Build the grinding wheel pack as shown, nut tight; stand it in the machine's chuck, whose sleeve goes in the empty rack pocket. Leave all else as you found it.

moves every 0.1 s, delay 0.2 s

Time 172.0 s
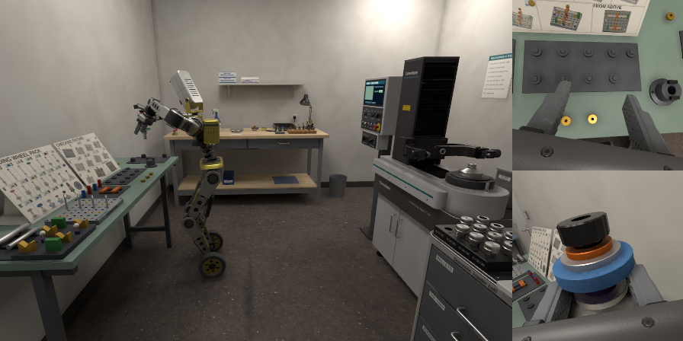C516 R272549803439500420420500561051e368556881 L314563687443582511518500598058e389536626

hold
hold
R502495499
hold
R502495499
hold
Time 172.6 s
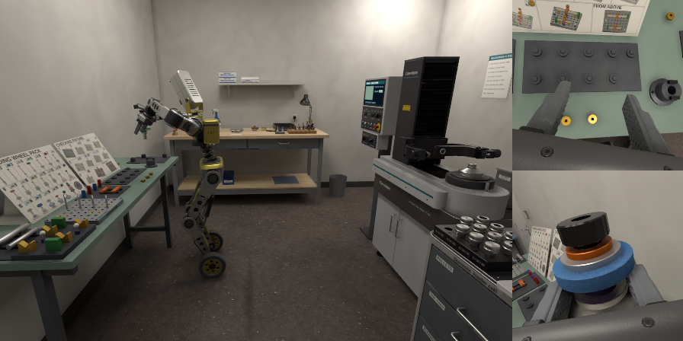C516 R272548802439501420420500561051e369556881 L314563687443582511518500598058e389536626

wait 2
B498500498
B494500494
B489500490
B484500486
B480500482
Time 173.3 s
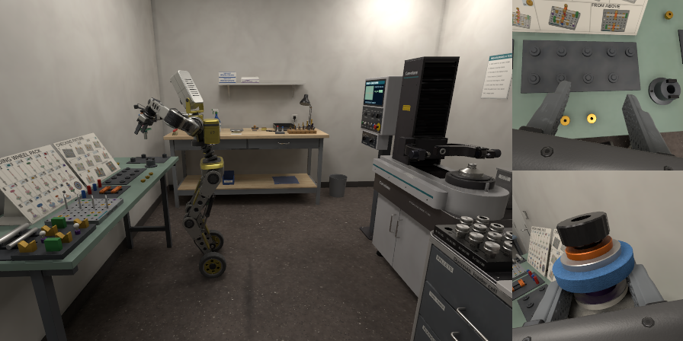C516 R276548805438501422422500562051e373556882 L315563689444582512520500598058e389536627

B476501478
B472501474
R502495500 B467501470
L501499500 B463501467
B460501464
